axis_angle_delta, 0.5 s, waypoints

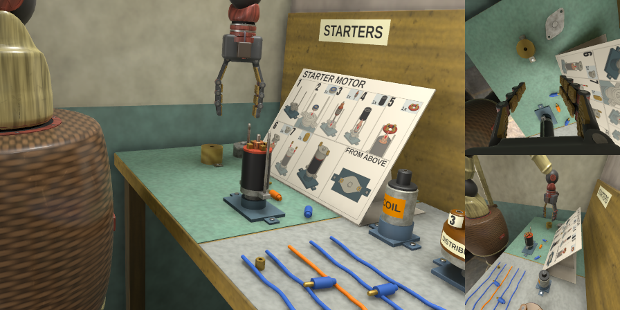R 559 212 165, -1 -2 -100, 94 -33 0, 80. Camera 61 -741 347, 44 86 -27, 90 -44 6

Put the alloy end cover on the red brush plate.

position: 9.1 13.0 -5.7; rotation: 0.04 -0.05 -1.00 11.9
